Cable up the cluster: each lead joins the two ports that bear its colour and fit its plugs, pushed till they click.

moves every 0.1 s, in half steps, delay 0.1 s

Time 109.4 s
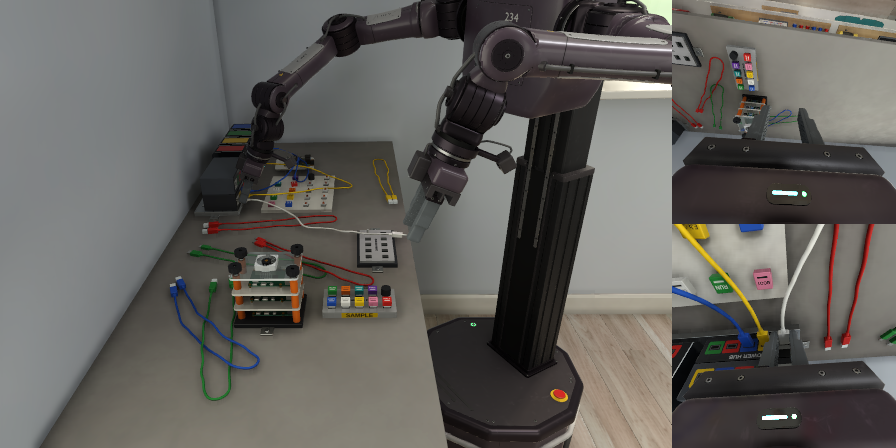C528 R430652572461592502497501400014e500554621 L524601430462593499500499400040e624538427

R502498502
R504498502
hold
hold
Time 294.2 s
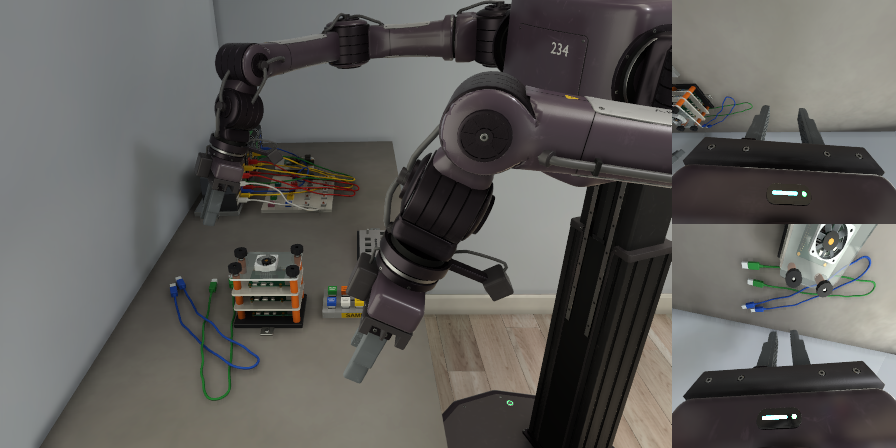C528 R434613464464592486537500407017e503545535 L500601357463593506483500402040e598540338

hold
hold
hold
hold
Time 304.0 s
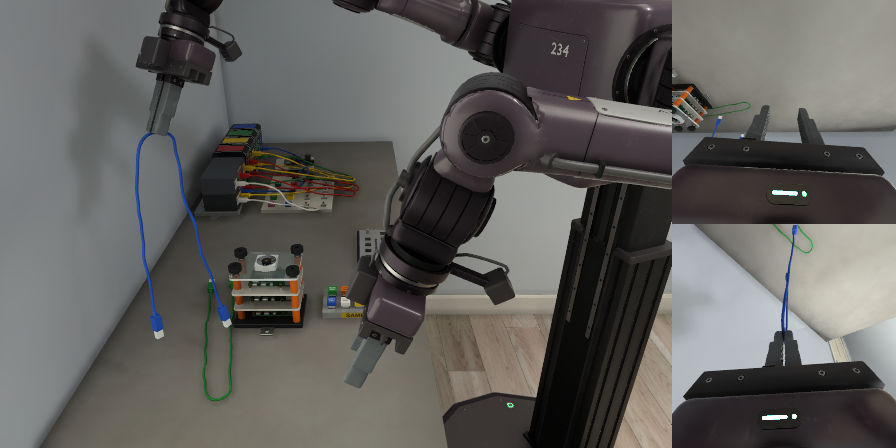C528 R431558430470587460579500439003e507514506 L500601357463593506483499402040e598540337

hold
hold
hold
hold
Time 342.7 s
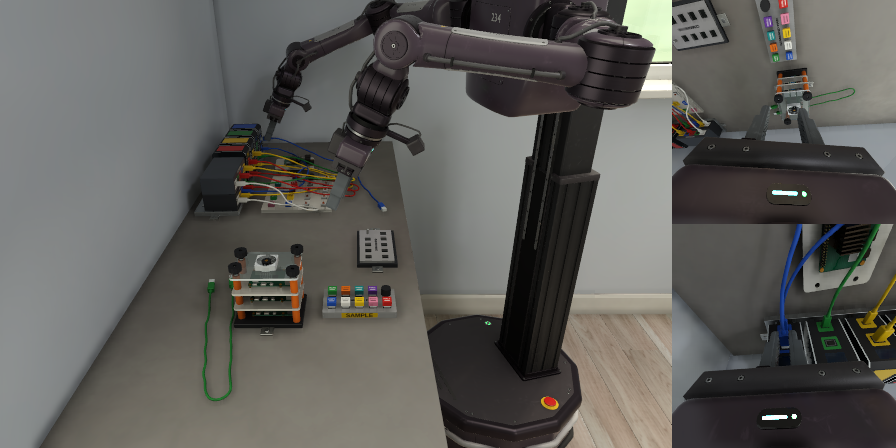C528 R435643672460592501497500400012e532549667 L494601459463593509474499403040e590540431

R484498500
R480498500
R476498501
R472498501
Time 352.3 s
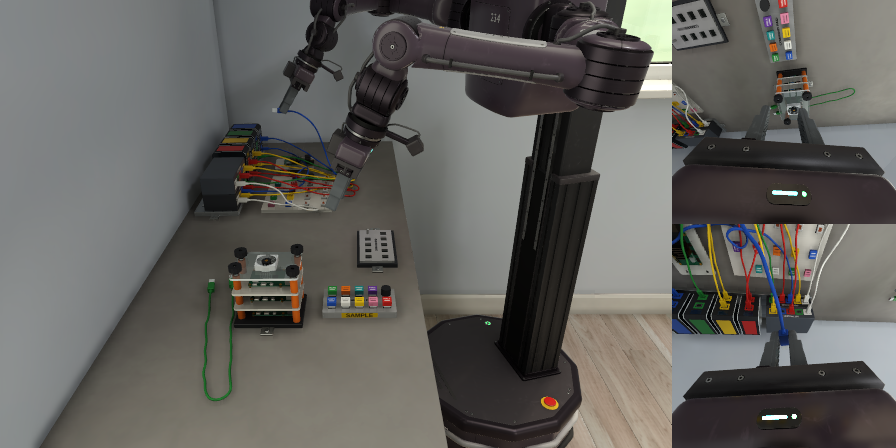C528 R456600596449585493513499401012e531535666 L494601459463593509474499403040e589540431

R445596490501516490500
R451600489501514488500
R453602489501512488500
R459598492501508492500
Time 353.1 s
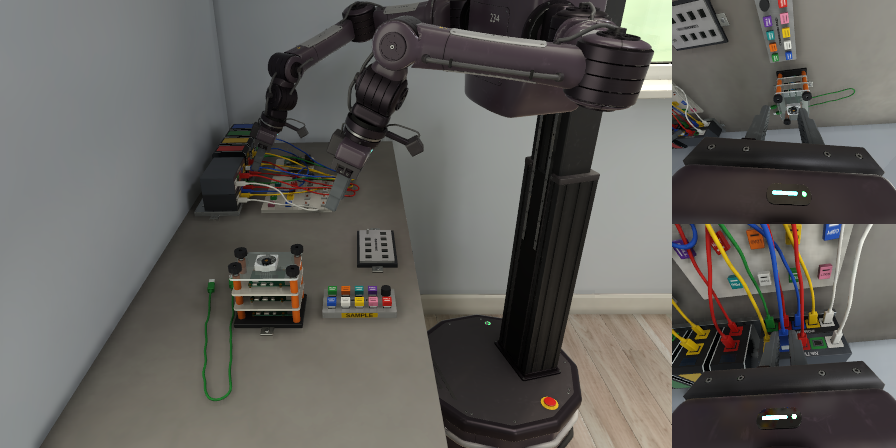C528 R436638593459591501496500400012e515548642 L494601459463593509474499403040e590540431

hold
hold
hold
hold
R504500502e495496489
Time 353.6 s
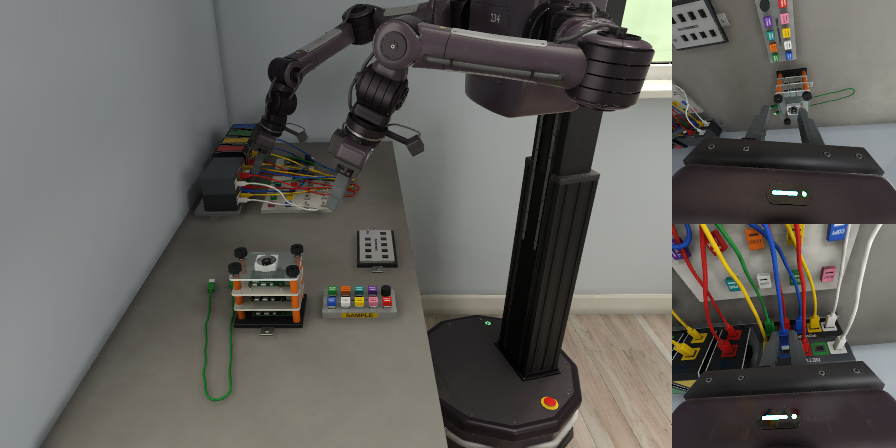C528 R436640593459591501496500400012e514550641 L494601459463593509474499403040e590540431

R504500504
hold
hold
hold
R500498500
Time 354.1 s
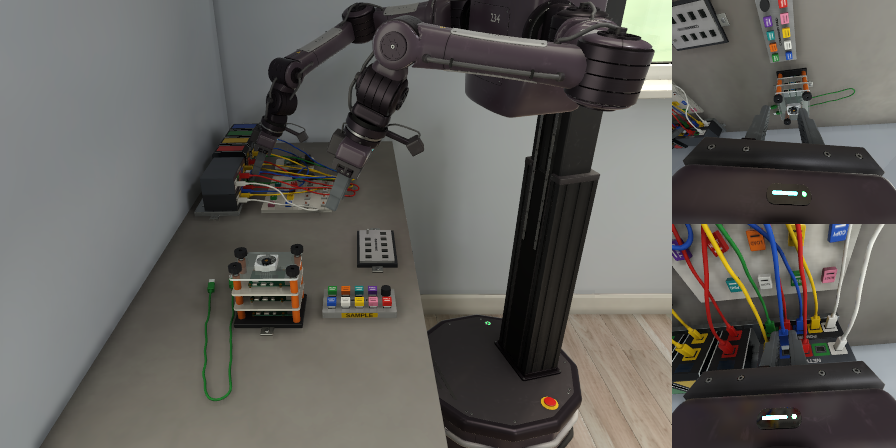C528 R436641593459591501496500400012e514549641 L494601459463593509474499403040e590540431

R498496498
R494494499
R492494501
R492498501
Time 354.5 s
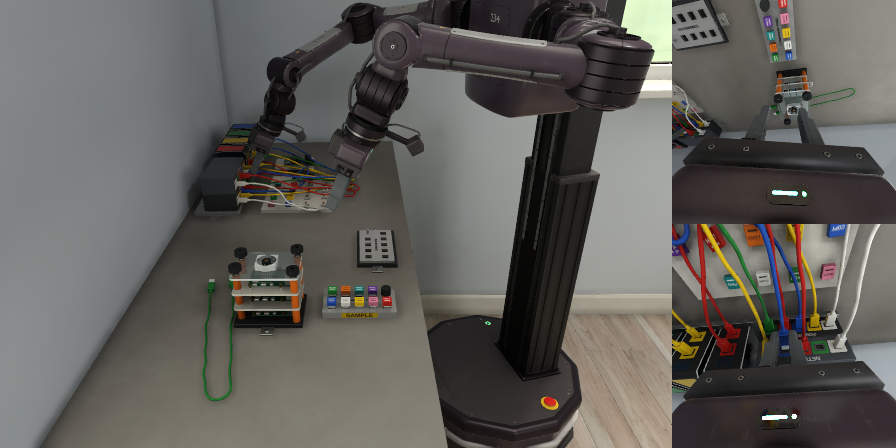C528 R435640593459591501496500400012e514549640 L494601459463593509474499403040e590540431

R492498501
R492498501
R490498503
R490498503500500500500
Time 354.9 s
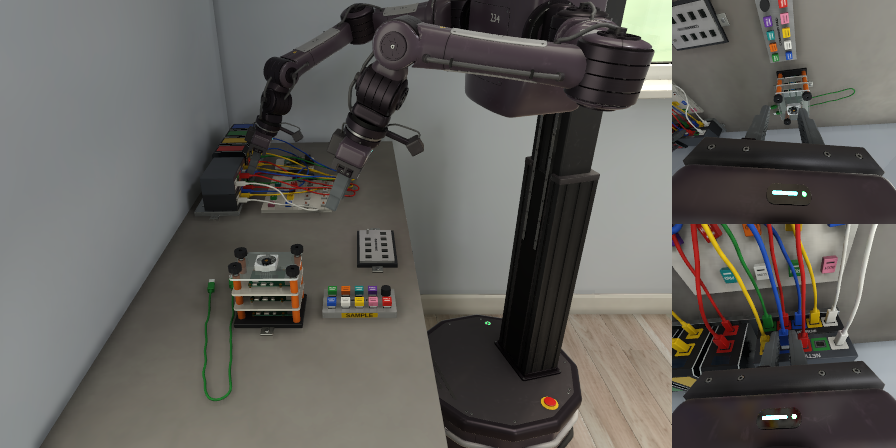C528 R432640593459591501497500400012e513549638 L494601459463593509474499403040e590540431

R488498503
R486498503
R484498504
R482498502
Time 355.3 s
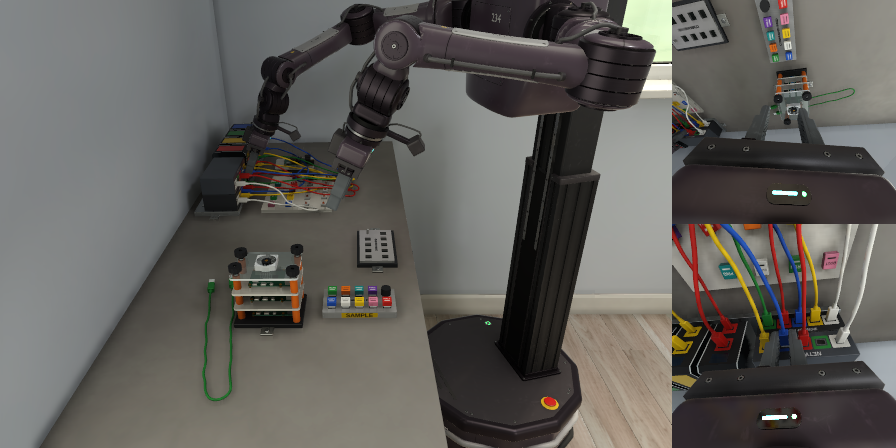C528 R431640593460592501497500400012e513549637 L494601459463593509474499403040e590540431

R478498502
R476498503
R476498505
R472498505
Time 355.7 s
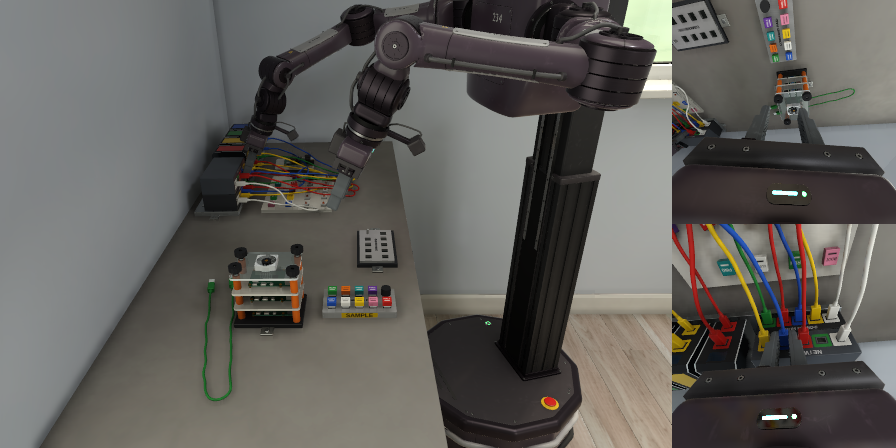C528 R430640593461592502497500400012e512550634 L495601459463592509474499403040e589540431

R498502502500500500500
R496500502500500504500
hold
R496500502498500502500
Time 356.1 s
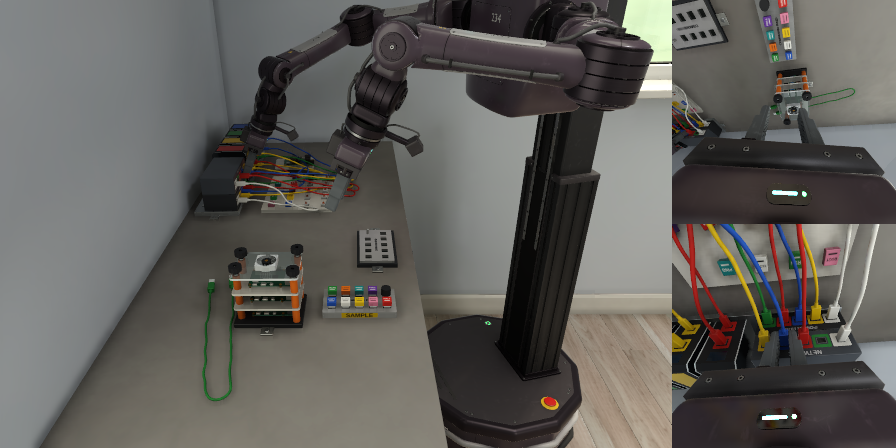C528 R430640593461592502497501400012e512550635 L494601459463593509474499403040e589540431

hold
hold
hold
R500498502498502504500
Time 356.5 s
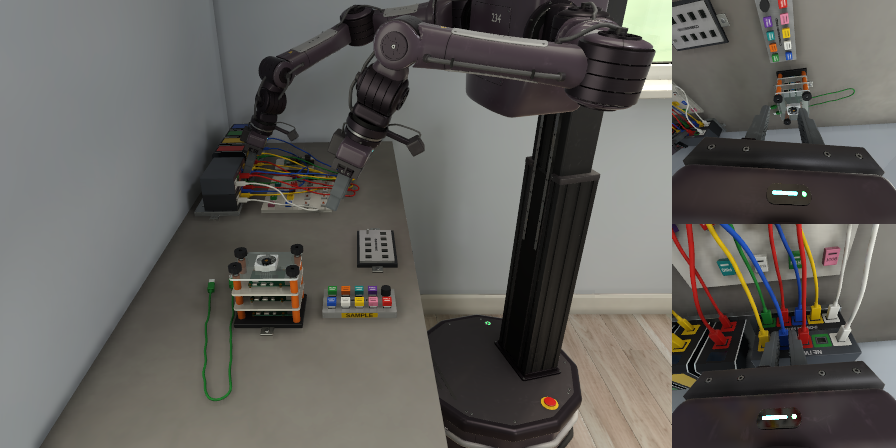C528 R430640593461592502497500400012e512550635 L494601459463593509474499403040e589540431

R504498502
R504498502500500502500
hold
hold
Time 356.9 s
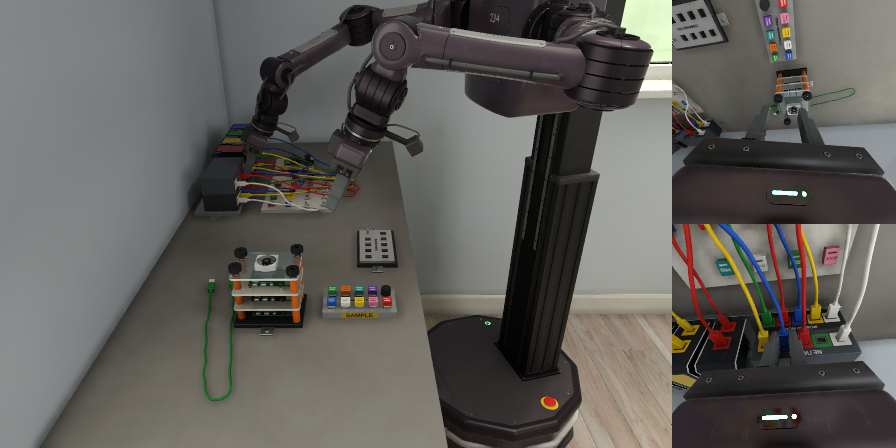C528 R430640593459591501496500400012e513550637 L494601459463593509474499403040e590540431

hold
R504498502500500500510
R504498504500500500505
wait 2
R504498502
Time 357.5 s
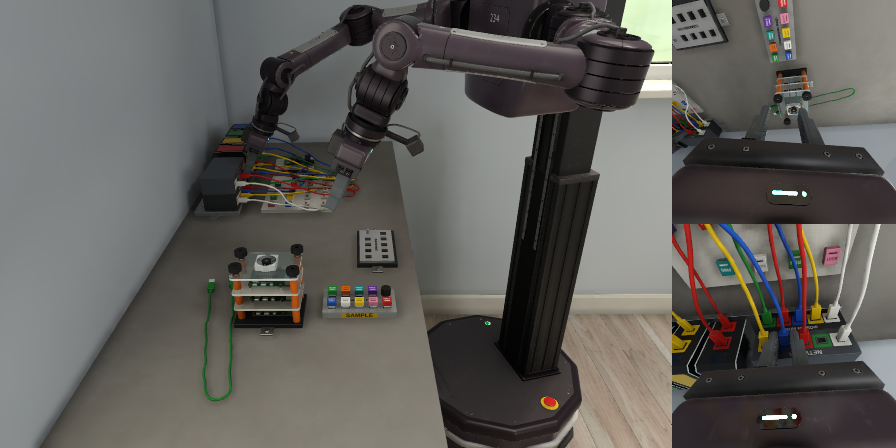C528 R430640593459591502497500400017e513550637 L494601459463593509474499403040e590540431

hold
R504496502
R510480501
R516460500
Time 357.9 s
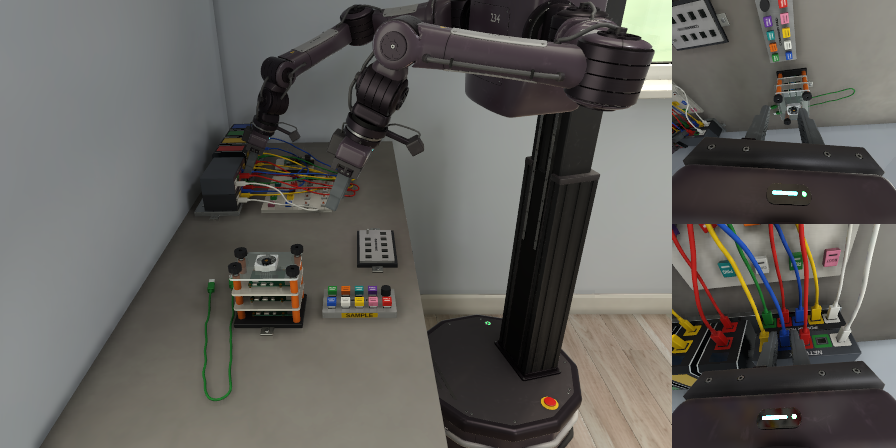C528 R431640593459591502496500400017e513549637 L494601459463593509474499403040e590540431

R522434500
R522414500e504462516
R510406495e498456500
R501412488500498500500
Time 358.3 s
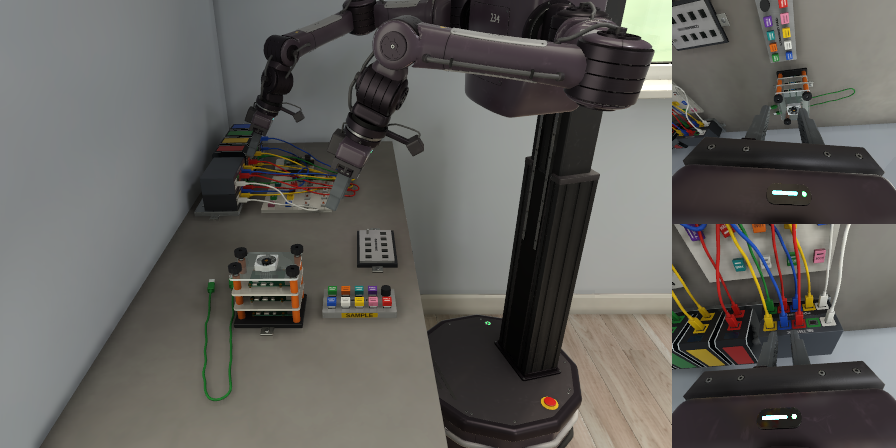C528 R434621592459591502496500400017e514541642 L494601459463593509474499403040e590540431

R494442479
R491472475500498498500
R494490485
hold
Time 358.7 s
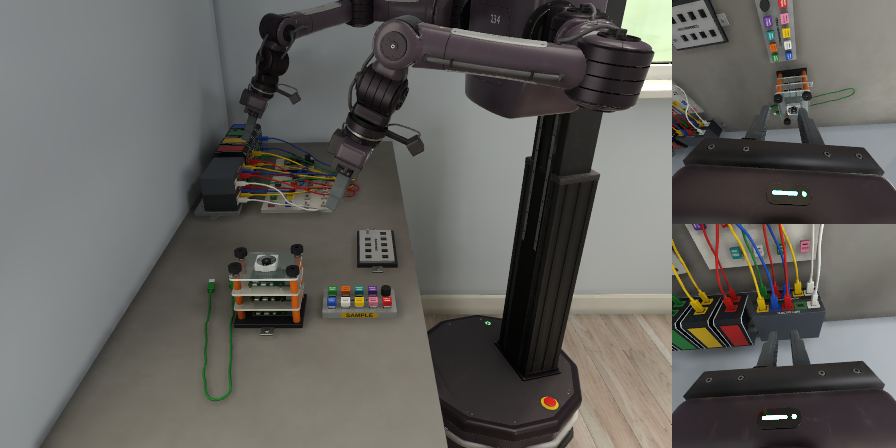C528 R433613588460592501498500400017e513538639 L494601459463593509474499403040e590540431

hold
hold
hold
hold
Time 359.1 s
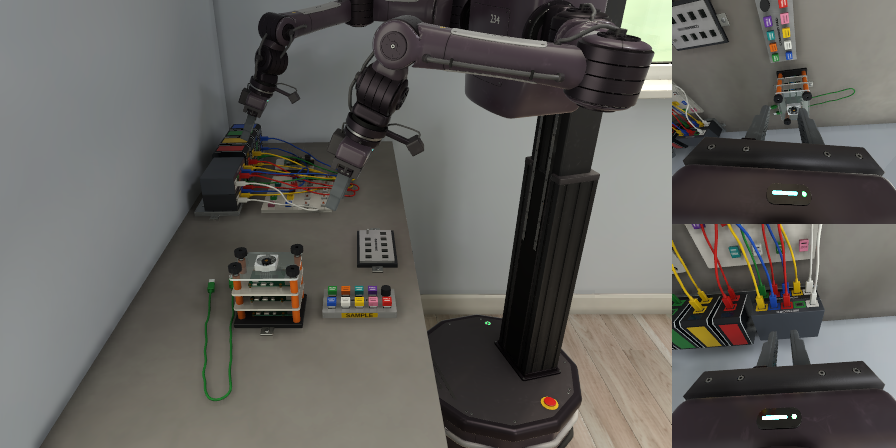C528 R433613588460591501498500400017e513537639 L494601459463593509474499403040e590540431

B501504500
B503510501
B505517501
R503498494 B507525502
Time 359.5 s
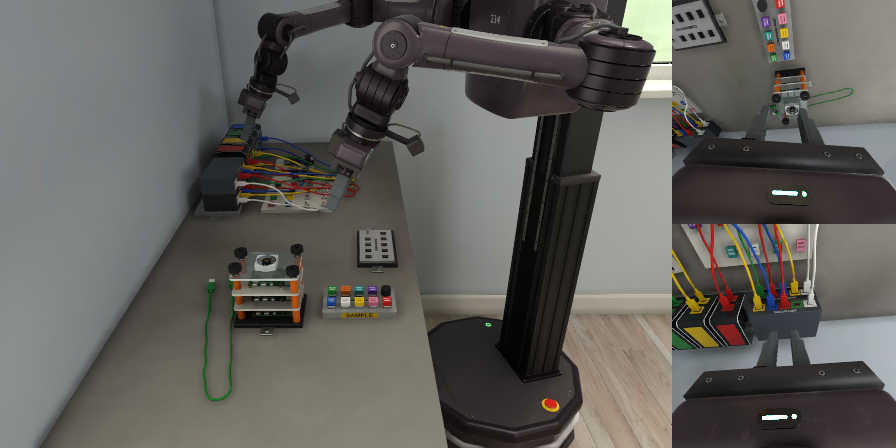C528 R432613584460592500498500400017e513538634 L494601456463593509475499403040e590540427

B510532503
B512537504
B513542504
B514547505
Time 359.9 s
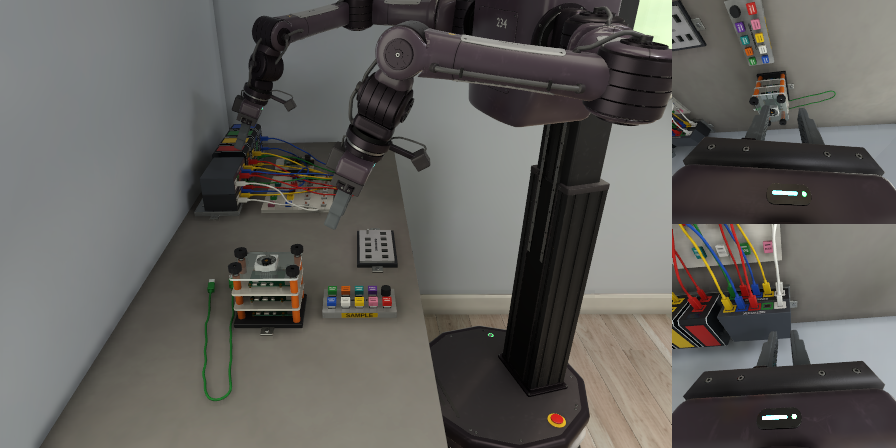C528 R431613567460592500499500400017e511538622 L494601439463593509476499403040e590541415

B515552505
B517556505
B518558505
B518560506
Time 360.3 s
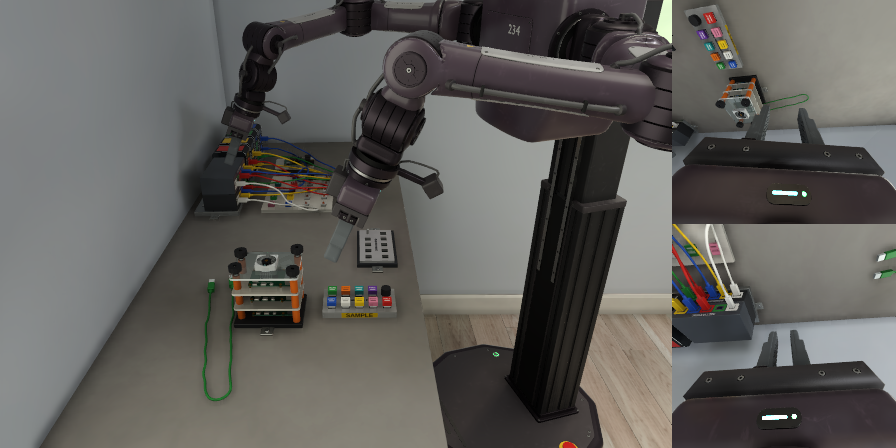C528 R430613540460591500500500400017e509538597 L494601413463593508477499403040e591540391

B518562506
B519563506
B519562506
B519561506
